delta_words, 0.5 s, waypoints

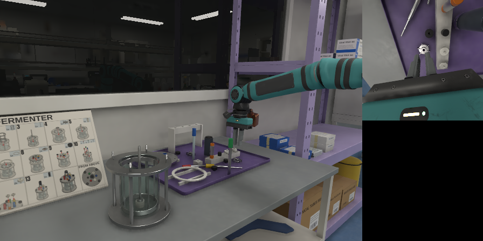R 267 312 1111, -4 100 -4, -72 0 69, 14. Base. Camera 1212, 0 19 98, 100 -2 0

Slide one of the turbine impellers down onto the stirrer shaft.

R right 26 down 37 away 27 cw 2 B500500500
